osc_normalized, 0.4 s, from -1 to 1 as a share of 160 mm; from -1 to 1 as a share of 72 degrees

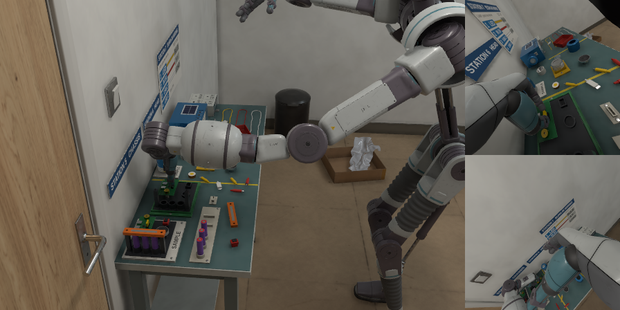R 603 25 1373, 46 73 -51, 70 -65 -30, 119, tips 21 -14 152, 30 130 154, 6 130 155. L 867 262 865, 0 1 -100, -16 99 1, 4, tips 22 -41 152, 24 -75 154, 9 -55 80. Base. Camera 504 1614 1807, 10 -85 -52, -99 -11 -1

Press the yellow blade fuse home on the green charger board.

[0.000, 0.000, 0.000, 0.000, 0.000, 0.000, -1.00, 0.000, 0.000, 0.000, 0.000, 0.000, 0.000, 0.000, 0.000, 0.000, -0.004, 0.006, 0.002, -0.027, 0.005, -0.001, 1.00, 0.000, 0.000, 0.000, 0.000, 0.000, 0.000, 0.000, 0.000, 0.000, 0.000, 0.000, 0.000]
